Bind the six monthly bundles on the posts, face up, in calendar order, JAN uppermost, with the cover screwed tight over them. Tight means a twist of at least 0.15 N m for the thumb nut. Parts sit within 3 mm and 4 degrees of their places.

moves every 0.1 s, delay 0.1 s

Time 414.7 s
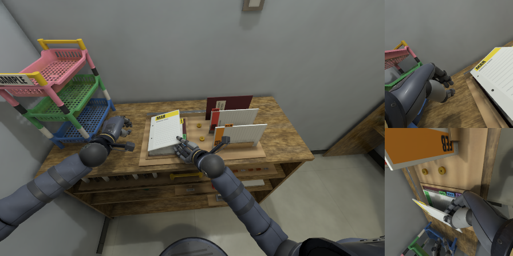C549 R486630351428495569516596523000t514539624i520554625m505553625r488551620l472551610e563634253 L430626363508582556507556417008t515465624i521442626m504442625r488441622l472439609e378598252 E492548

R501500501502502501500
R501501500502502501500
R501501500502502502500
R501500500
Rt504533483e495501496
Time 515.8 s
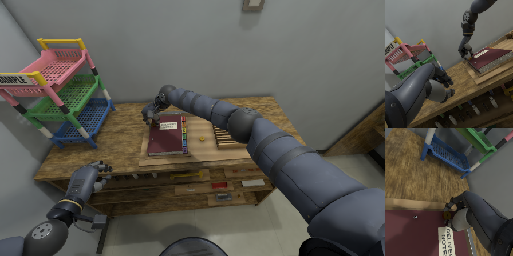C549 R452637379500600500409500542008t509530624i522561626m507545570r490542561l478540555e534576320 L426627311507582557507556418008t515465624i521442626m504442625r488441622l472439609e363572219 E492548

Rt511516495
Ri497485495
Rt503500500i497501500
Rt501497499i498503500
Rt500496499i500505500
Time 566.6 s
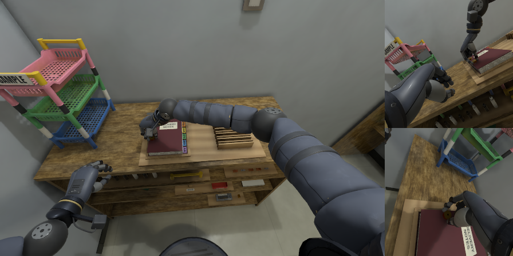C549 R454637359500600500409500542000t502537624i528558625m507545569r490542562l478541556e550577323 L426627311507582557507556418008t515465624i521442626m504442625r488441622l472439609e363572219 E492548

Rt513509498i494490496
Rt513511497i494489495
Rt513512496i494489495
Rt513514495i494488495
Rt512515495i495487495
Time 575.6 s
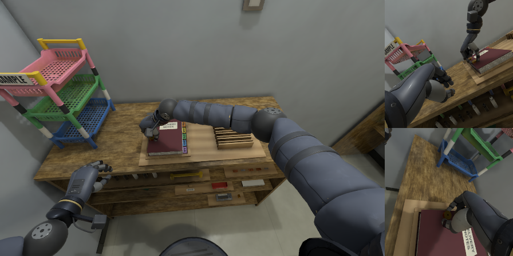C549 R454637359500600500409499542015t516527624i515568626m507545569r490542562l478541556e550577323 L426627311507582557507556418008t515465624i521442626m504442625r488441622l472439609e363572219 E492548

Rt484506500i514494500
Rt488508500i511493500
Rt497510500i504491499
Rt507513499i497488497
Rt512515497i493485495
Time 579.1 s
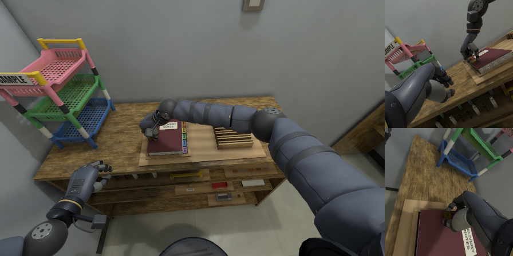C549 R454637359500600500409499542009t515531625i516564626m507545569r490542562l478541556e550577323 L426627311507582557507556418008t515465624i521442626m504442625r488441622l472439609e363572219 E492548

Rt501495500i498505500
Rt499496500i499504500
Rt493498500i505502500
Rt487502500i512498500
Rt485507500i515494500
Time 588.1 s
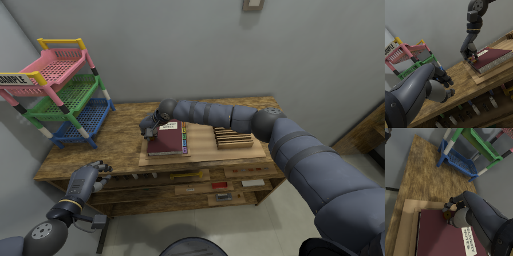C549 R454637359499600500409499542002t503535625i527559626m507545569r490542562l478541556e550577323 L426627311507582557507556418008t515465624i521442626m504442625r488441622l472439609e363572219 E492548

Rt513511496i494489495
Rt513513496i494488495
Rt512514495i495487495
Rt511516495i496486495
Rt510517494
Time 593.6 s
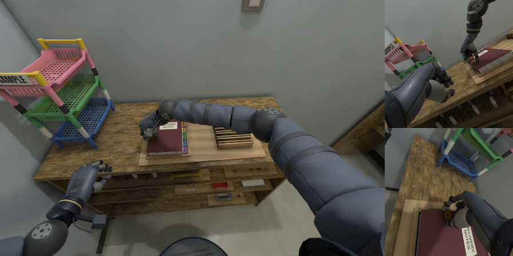C549 R454637359500600500409500542000t501536624i528558625m507545569r490542562l478541556e550577323 L426627311507582557507556418008t515465624i521442626m504442625r488441622l472439609e363572219 E492548

Rt513509499i494490497
R500500500t513509499
Rt514510498i495490496
Rt513511496i495489495
Rt513513496i494488495
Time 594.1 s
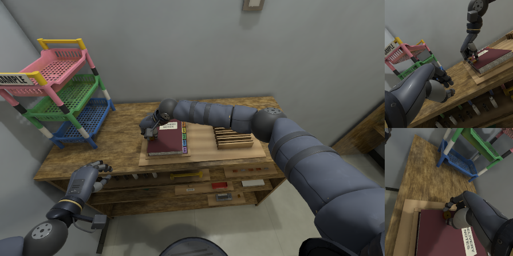C549 R454637359499600500409499542005t505533625i525561626m507545569r490542562l478541556e550577323 L426627311507582557507556418008t515465624i521442626m504442625r488441622l472439609e363572219 E492548

Rt512514495i494487495
Rt512515495
Ri497486495
hold
Rt502499499i498502500
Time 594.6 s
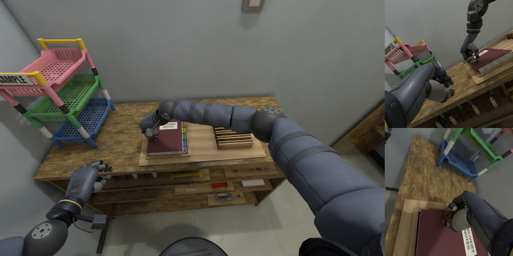C549 R454637359499600500409499542009t515530625i516564626m507545569r490542562l478541556e550577323 L426627311507582557507556418008t515465624i521442626m504442625r488441622l472439609e363572219 E492548

Rt501496499i500505500
Rt500496500
Rt495497500i505502500
Rt488501500i511498500
Rt484506500i514494500
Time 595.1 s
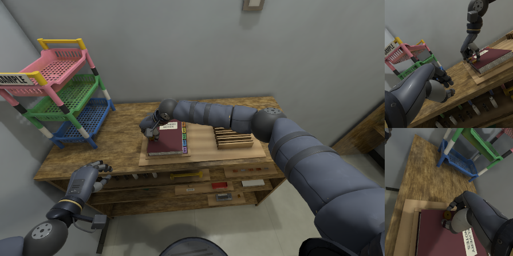C549 R454637359500600500409500542015t511526624i520568626m507545569r490542562l478541556e550577323 L426627311507582557507556418008t515465624i521442626m504442625r488441622l472439609e363572219 E492548

Rt488508500i511492500
Rt496510500i503491499
Rt506513499i496488497
Rt512515497i493486495
Rt514509499i494490497
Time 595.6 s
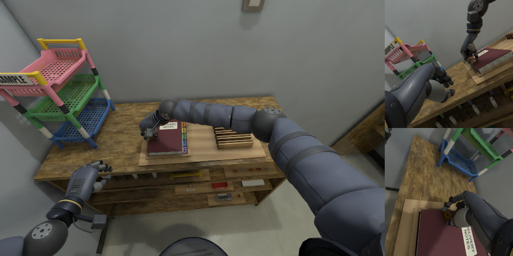C549 R454637359500600500409500542000t501536625i528558625m507545569r490542562l478541556e550577323 L426627311507582557507556418008t515465624i521442626m504442625r488441622l472439609e363572219 E492548

hold
Rt513509498i494490496
Rt512511497i494489495
Rt513512496i494488495
Rt512514495i494488495
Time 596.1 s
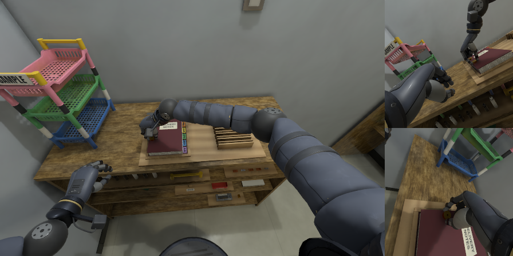C549 R454637359499600500409499542006t506533625i524561626m507545569r490542562l478541556e550577323 L426627311507582557507556418008t515465624i521442626m504442625r488441622l472439609e363572219 E492548

Rt512515495i495487495
Rt511516494
Ri499485495
Rt503500499i498501500
Rt501497500i498504500
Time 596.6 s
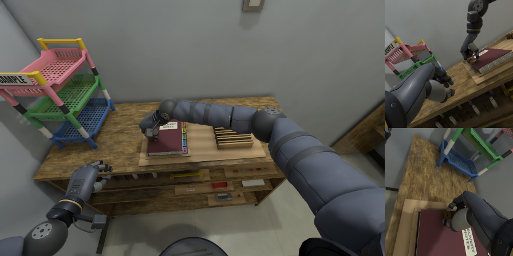C549 R454637359500600500409499542009t515531625i516564626m507545569r490542562l478541556e550577322 L426627311507582557507556418008t515465624i521442626m504442625r488441622l472439609e363572219 E492548

Rt501496500i499505500
Rt497497500i502503500
Rt491499500i509500500
Rt485504500i514495500
Rt485507500i513493500
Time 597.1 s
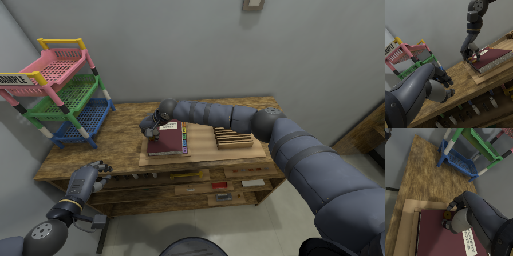C549 R454637359500600500409500542014t507527625i523568626m507545569r490542562l478541556e550577323 L426627311507582557507556418008t515465624i521442626m504442625r488441622l472439609e363572219 E492548

Rt493509499i507492499
Rt503512499i499489498
Rt510515498i493486496
Rt512514498i493486496
Rt513509499i494490497
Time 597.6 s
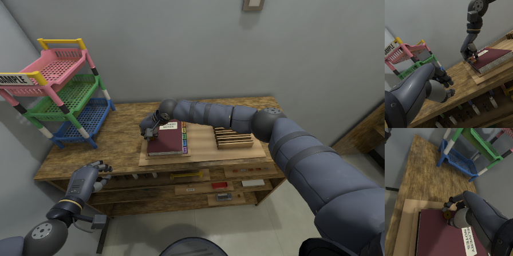C549 R454637359500600500409500542000t501537624i528558625m507545569r490542562l478541556e550577323 L426627311507582557507556418008t515465624i521442626m504442625r488441622l472439609e363572219 E492548

Ri495490496
Rt514510497i494490495
Rt513511496i494489495
Rt513513495i494488494
Rt512514495i494487495
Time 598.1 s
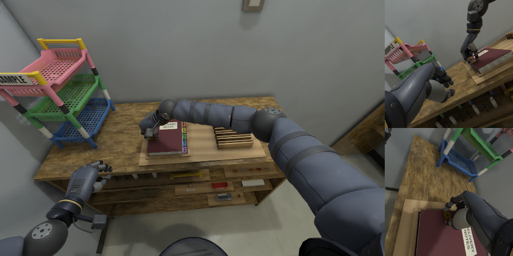C549 R454637359500600500409499542006t507532625i523562626m507545569r490542562l478541556e550577323 L426627311507582557507556418008t515465624i521442626m504442625r488441622l472439609e363572219 E492548

Rt511515495
Rt510516494i497485495
Ri500485495
Rt503498500i498503500
Rt502495500i499505500
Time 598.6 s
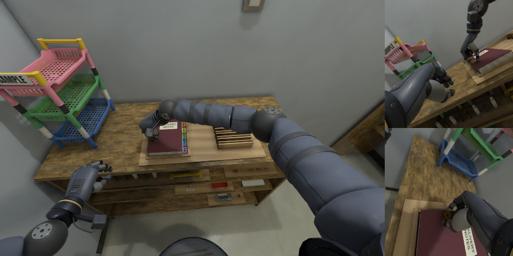C549 R454637359500600500409499542009t515530624i515564626m507545569r490542562l478541556e550577322 L426627311507582557507556418008t515465624i521442626m504442625r488441622l472439609e363572219 E492548

Rt500496500i500505500
Rt493498500i506502500
Rt487503500i512498500
Rt484507500i514493500
Rt489508500i510492500
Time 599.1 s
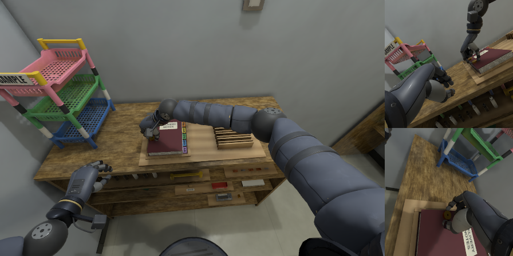C549 R454637359500600500409500542014t507528625i524568626m507545569r490542562l478541556e550577323 L426627311507582557507556418008t515465624i521442626m504442625r488441622l472439609e363572219 E492548

Rt499510499i502490498
Rt508513499i495487497
Rt512515497i492485495
Rt513509499i494490497
hold
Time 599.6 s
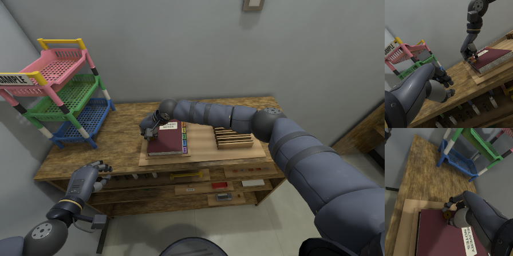C549 R454637359500600500409500542000t501537624i527558625m507545569r490542562l478541556e550577323 L426627311507582557507556418008t515465624i521442626m504442625r488441622l472439609e363572219 E492548

Rt514509498i495490496
Rt514511497i494490495
Rt514512496i494489495
Rt514513495i494488495
Rt513515495i495487495
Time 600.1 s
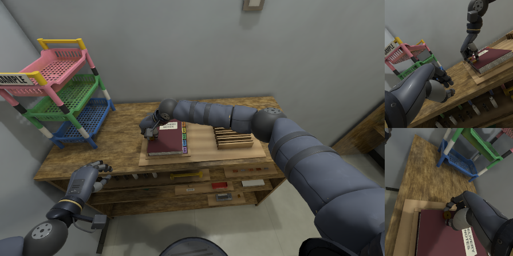C549 R454637359500600500409499542006t507532625i522562626m507545569r490542562l478541556e550577323 L426627311507582557507556418008t515465624i521442626m504442625r488441622l472439609e363572219 E492548

Rt512516495
hold
Rt506499500i498502500
Rt505496500i498505500
Rt504496500i498505500
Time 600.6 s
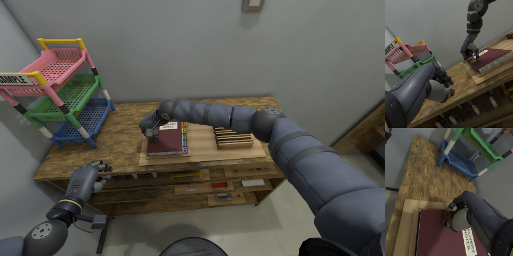C549 R454637359500600500409499541011t513529625i516565626m507545569r490542562l478541556e550577323 L426627311507582557507556418008t515465624i521442626m504442625r488441622l472439609e363572219 E492548

Rt497497500i503503500
Rt489501500i509499500
Rt485505500i514495500
Rt486508500i513493500
Rt495509499i506491499
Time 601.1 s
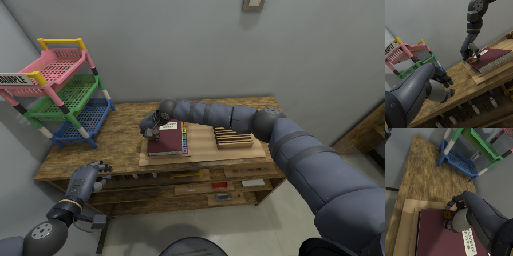C549 R454637359500600500409500542012t503529625i526566626m507545569r490542562l478541556e550577323 L426627311507582557507556418008t515465624i521442626m504442625r488441622l472439609e363572219 E492548

Rt505512499i498488498
Rt511515498i492485496
Rt513509499i493489497
Ri494490496
Rt513509498
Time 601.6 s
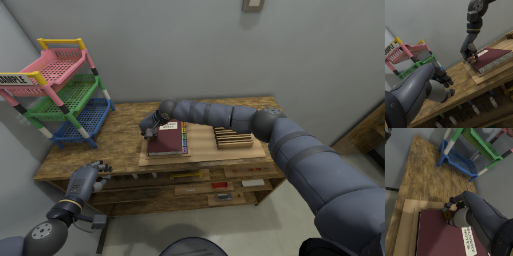C549 R454637359500600500409499542001t502536625i527559626m507545569r490542562l478541556e550577323 L426627311507582557507556418008t515465624i521442626m504442625r488441622l472439609e363572219 E492548

Rt513510497i494490495
Rt514511496
Rt515512496i494489495
Rt515513496i495488495
Rt515514495i495487495
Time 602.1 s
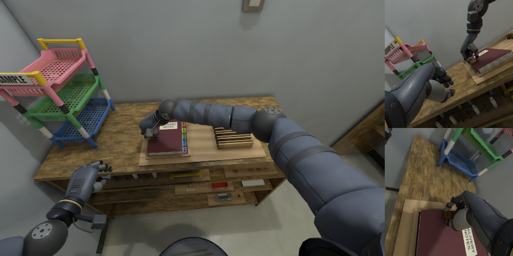C549 R454637359500600500409499541006t505533624i522562625m507545569r490542562l478541556e550577323 L426627311507582557507556418008t515465624i521442626m504442625r488441622l472439609e363572219 E492548

Rt514515495
Rt509515496
Rt507509498i500492498
Rt506499500i499502500
Rt506496500i498506500
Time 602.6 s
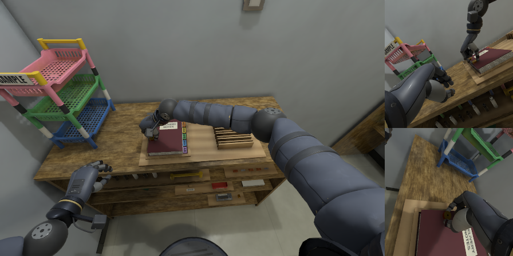C549 R454637359500600500409499541009t510530624i516564625m507545569r490542562l478541556e550577323 L426627311507582557507556418008t515465624i521442626m504442625r488441622l472439609e363572219 E492548

Rt505496500
hold
Rt499499500i500501500
Ri501500500
Rt500499500i500499500
Rt500499500i500499500m500499504r500500502l500499501
Rl501498504
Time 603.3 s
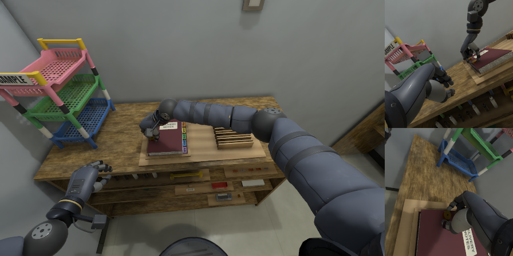C549 R454637359500600500409500542016t515526624i515569625m507544570r490542562l478541556e550577323 L426627311507582557507556418008t515465624i521442626m504442625r488441622l472439609e363572219 E492548

Rt499498500i500501500
R500500499507495499500t500498500m499500502r500500502
R500501497515488498500
R500501496523482498500r500499501
R500502495528478497500r500499501
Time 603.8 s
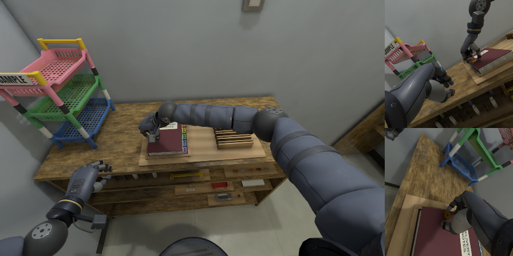C549 R453637359500598520404495527018t516524624i515570625m506544574r490541565l479539559e553577323 L426627311507582557507556418008t515465624i521442626m504442625r488441622l472439609e363572219 E492548

R501504495530476497500
R502505496530475497500t499500500r500499501
R502505497528477497500
R502505497525480497500i500498500
R502503498516487498500t500504500i500495500
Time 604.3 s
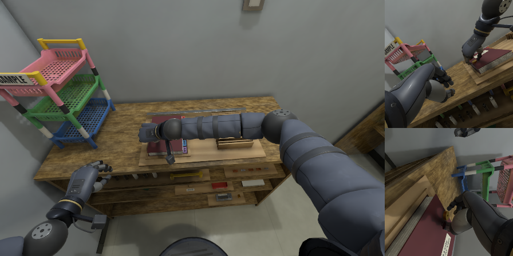C549 R453638358487576564402498482018t514524624i515570625m506544574r490540566l479539559e559579322 L426627311507582557507556418008t515465624i521442626m504442625r488441622l472439609e363572219 E492548

Ri500495500
R500500500501499500500i500494500
Rt500503500i500494500
Rt500499500i500494500
Rt501508498i501491497m500500499r500500499
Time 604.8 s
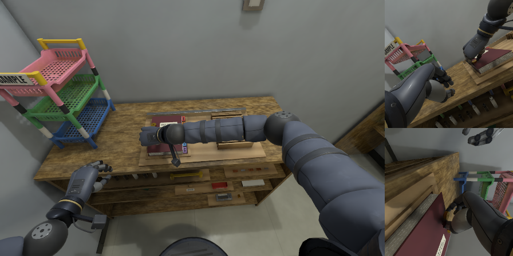C549 R454638358484572568403500477012t514527624i515564626m506544574r490540566l479539559e560580322 L426627311507582557507556418008t515465624i521442626m504442625r488441622l472439609e363572219 E492548

Rt502520494i503481492m500500497r500500497l500500498
Rt504530489i506472487
Rt503530488i505472487m500500497r500500497l501500497
Rt504530488i505472487m500500497r500500497
Rm500500497r500500497l501501498
Rm500500497r500500497l500500498
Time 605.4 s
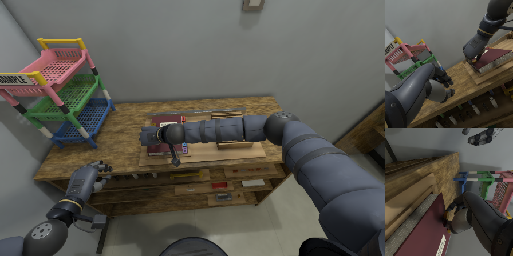C549 R454638358484572568403500478009t515529624i517562625m506544570r490540562l479539556e560580322 L426627311507582557507556418008t515465624i521442626m504442625r488441622l472439609e363572219 E492548

Rm500500497r500500497l500500498
R499501499500507500500e496507497
R498501499500516500500i503471487m500500497r500501497l500501498
R497500500500521500500
R497500500500523500500t505529488m500500497l500501498
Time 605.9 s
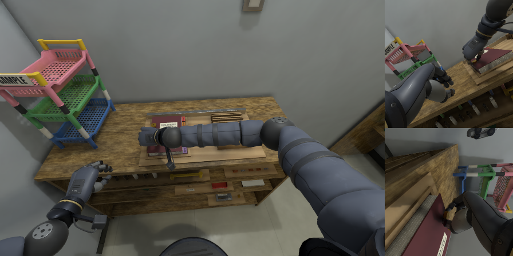C549 R453638358497572569400499496009t514529624i517562625m506544565r491541558l479540553e556586319 L426627311507582557507556418008t515465624i521442626m504442625r488441622l472439609e363573219 E492548

R497500501501524499500
R498501502501523499500m500501498r499501499l500501499
R498501503501523499500
R498501503500523500500e470507493
R499501503500524500500t506530488i504473487r500502499
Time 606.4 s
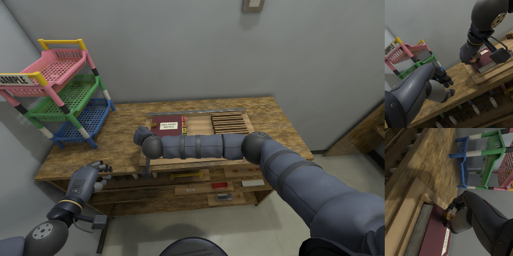C549 R452638358525572564407499537006t517532623i517559625m506545562r490541556l478542551e543594315 L426627311507582557507556418008t515465624i521442626m504442625r488441622l472439609e363573220 E492548

R500501505500524499500t502527489i503475488l500500499
R501501508500524499500t501524491i504476489
R502500508501523499500i504475488
R504501506501517499500t500519493i503480491m500500502r500500501l500500501
R506501506t498504498i500495497m500500504r500500503l501499503
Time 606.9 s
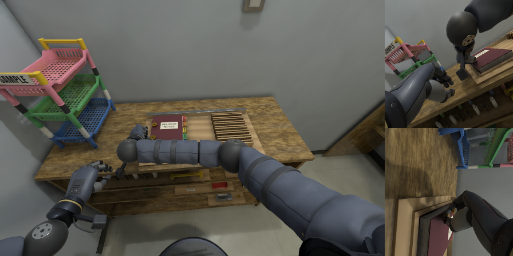C549 R452638358548572550428500570000t518536623i517557624m506545563r490543556l478542551e527595309 L426627311507582557508556418008t515465624i521442626m504442625r488441622l472439609e364572220 E492548

Rt497491501i498509500m500500507r500499506l501498507 L502499501
Rt498487502i499513501m500499506r500498505l500498504
Rt498486502i499513502r500499504l500499502
R502501503t498491501i499509501m500500502r500500503l500500502
Rt500497500i500502500m500500502r500500502
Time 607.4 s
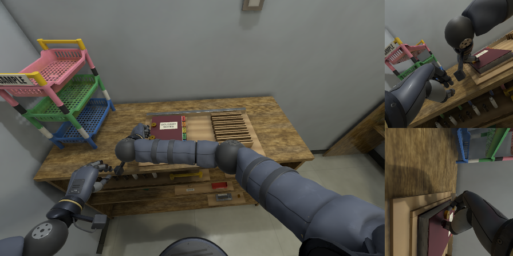C549 R453638359549572549430500571020t515523624i515572625m506544570r490542563l478539556e526595309 L426627311507582557507556418008t515465624i521442626m504442625r488441622l472439609e363572219 E492548

Ri500499500m500500502r500500502
Rt500501500i500499500m500499504r500499503l501500502
Rt501507499i501495499m500500502r500499502
Rt501514498i501489498m500500499r500499498l501500499 L500500500
Rt502519496i502484496m500500497r500500497l500500497
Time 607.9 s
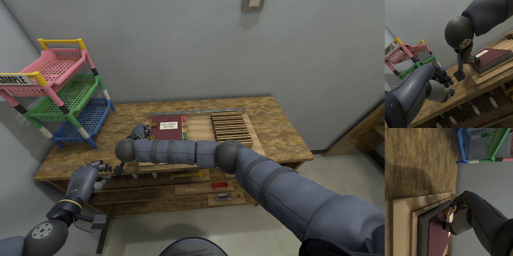C549 R453638359549572549429500571013t515528624i516567624m506543573r490541565l479539559e526595309 L426627311507582557507556418008t515465624i521442626m504442625r488441622l472439609e363572219 E492548

Rt501508498i501492498m500500497l501500497
R501500499500492500500t500499500i499503501m500500497r500500497l501500498
R502500499500480500500t500496501i499506501m500500497l500501498
R503500498500470500500m500500499r500500499l500501500e544496516 L501500500
R505500499500464500500t500496501i500502501m500500505r500500504l500500504
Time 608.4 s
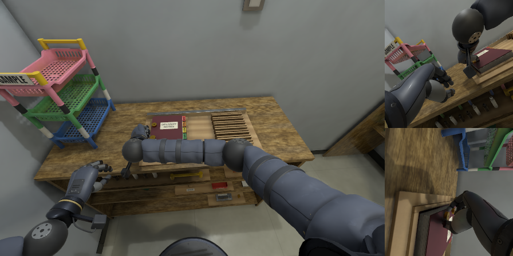C549 R453638359535571560414500551015t515527624i515569625m506543568r490540561l479540555e537595313 L426627311507582557507556418008t515465624i521442626m504442625r488441622l472439609e363572219 E492548

R506500499499460500500t500496500i500501500l500499504
R505500499499463500500t500497500m500500505r500500504
R503500499500478501500e526485508
Rl500500501
hold
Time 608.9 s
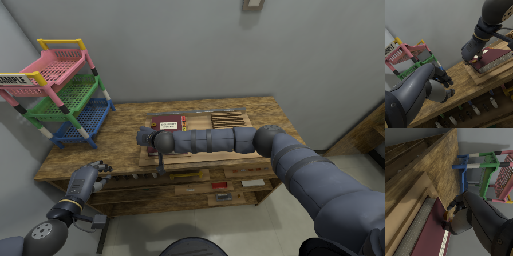C549 R453638358503571570400500505019t515523624i515570625m506543574r490540566l479539559e554589318 L425627311507582557507556418008t515465624i521442626m504442625r488441622l472439609e363572219 E492548

hold
Rt500501500
hold
R501500500500497500500
R502500501499492500500
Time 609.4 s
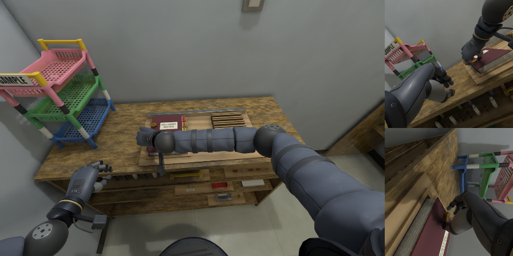C549 R453638358502572570400500503018t515524624i515570625m506543574r490540566l479539560e555588318 L426627311507582557507556418008t515465624i521442626m504442625r488441622l472439609e363573219 E492548

R503499501499484500500
R504499501500477500500t501504500i500498500
R503500501500483500500t501505500i500497500
R501500501500493500500t500505500
Rt500504500i500497500
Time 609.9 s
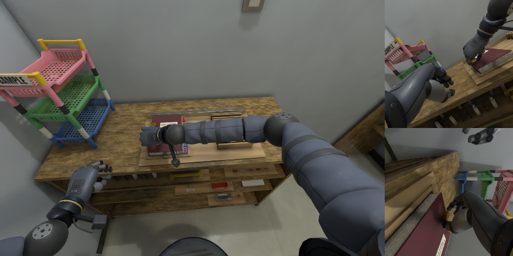C549 R454638359484572568403500477014t515527625i515568625m506543574r490540566l479539560e560580321 L425627311507582557507556418008t515465624i521442626m504442625r488441622l472439609e363573219 E492548

Rt500499500i500497500
Ri499497500
R500500500i500497500
Ri500496500
hold
Ri500496500
Rt501511498i501492498m500500499r500500499l500500499
Rt502523493i503481493m500500497r500500497l500500497
Rt503533488i505472487l501500497
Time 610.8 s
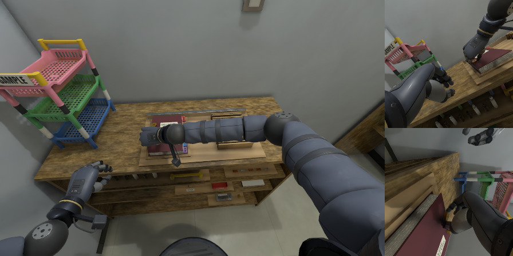C549 R454638359484572568403500477011t515527625i515562625m506543574r490540566l478539559e560580322 L426627311507582557507556418008t515465624i521442626m504442625r488441622l472439609e363573219 E492548

Rt503531488m500500497r500500497
Rt503531488i505472487m500500497r500500497l501501498
Rm500500497l501500498
Rm500500497r500500497l500500498
R500500501500501500500m500500497r499500497l500500498
R499500501500508500500
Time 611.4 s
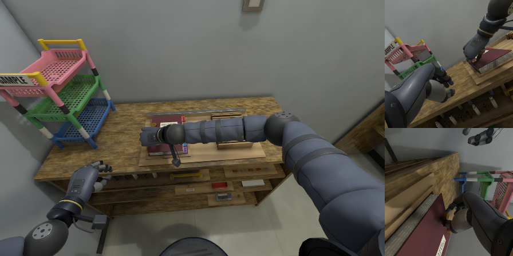C549 R454638358484572568403500477009t515529624i516561625m507543568r491540560l479540555e560580322 L426627311507582557507556418008t515465624i521442626m504442625r488441622l472439609e363573219 E492548

R497500501500517500500m500500497r500501497l500501498
R497500501500522500500
R497499501500522500500e481518492
R497500500500522500500t505531487m500501498r499501499l500501499
R498499500501522500500
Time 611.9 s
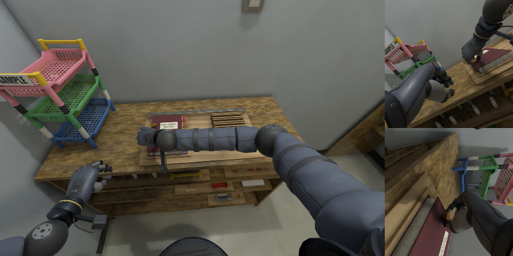C549 R453638359506572569400500509009t513528624i516561625m507544565r490541557l479541552e552591317 L426627311507582557507556418008t515465624i521442626m504442625r488441622l472439609e363573219 E492548

R498499500501522500500t506529489i504475489r499501499l500501499
R498499501500523499500t506530488i504474488m500501499r500501499
R498500501500523499500t506531487i504472487
R498500501500522499500r500501499
R499500501500522499500t506525491i502479491l500500499e468500491
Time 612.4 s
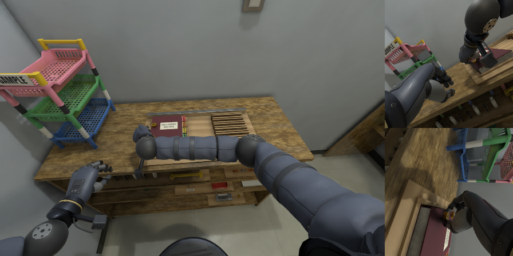C549 R453638359535572559414500552010t514528624i518561625m507545563r490543556l478542551e537596312 L426627311507582557507556418008t515465624i521442626m504442625r488441622l472439609e363573219 E492548

R499501501500521499500t505520494i501483494
R501501502501514499500t500506499i500493498l501500500
R502501502t497498500i499501500l500500501
R503501502500501500500t498496500i500502500
Rt499496500i500503500
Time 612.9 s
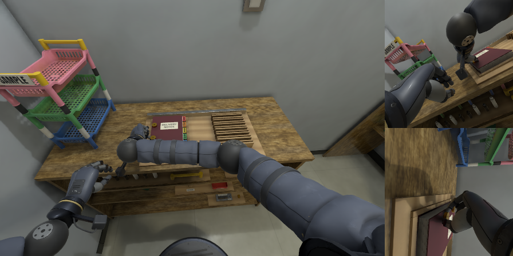C549 R453638358547572551427500568011t515528624i518562625m507545563r490543556l478542551e528596309 L426628311507582557507556418008t515465624i521442626m504442625r488441622l472439609e363573219 E492548

Rt499495500i500504500r500499500
Rt500495500i499506500m500499505r500498503l500500501
Rt501497500i498507500m500499506r500498506l501497503
Rt501499500i497507500m500500506r500500505l501499503
Rt501501500i497505500m500500506r500499503l501498505
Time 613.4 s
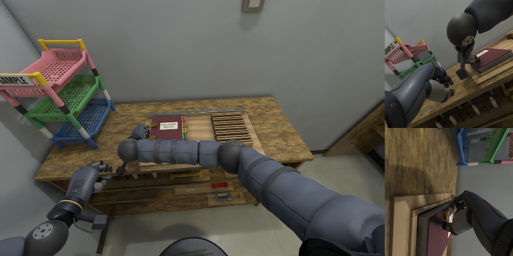C549 R453638359547572551427500568020t514522624i516570625m507544568r490541560l478540553e528596309 L426628311507582557507556418008t515465624i521442626m504442625r488441622l472439609e363573219 E492548

Ri499500500m500499505r500500502l501499504
Ri500498500m500499504r500500502l501499504
Ri501497500r500500502
R500499500500499500500r500500502
R501500500500490500500r500500502l500500501
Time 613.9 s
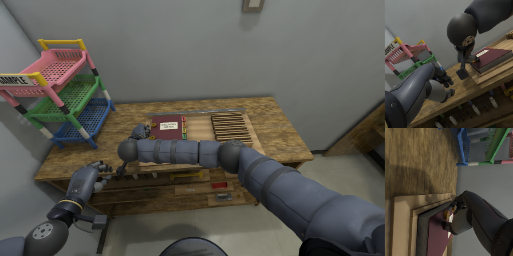C549 R453638359547572551426500568019t515523624i515571625m507543574r490541564l479539559e528596309 L426628311507582557507556418008t515465624i521442626m504442625r488441622l472439609e363573219 E492548

R502500499500479500500r500500502
R504500498500470500500e544495515
R505500498500464500500e549490516
R506500498500462500500e550485515
R505500499499462500500e544478514
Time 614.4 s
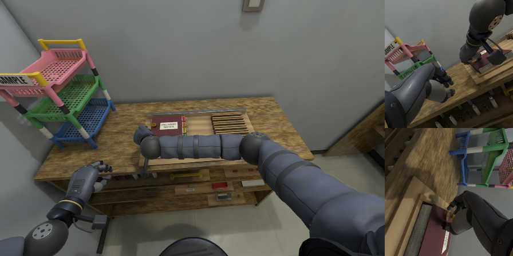C549 R453638359509571569401500513019t515523624i515570625m507543574r490541566l479539559e549592316 L426627311507582557507556418008t515465624i521442626m504442625r488441622l472439609e363572219 E492548

R504500499499465500500e534472514
R503500500499470501500t501503500i500498500
R502499501499482501500t501504500i500497500
Rt500504500i499497500
Rt500504500i500496500
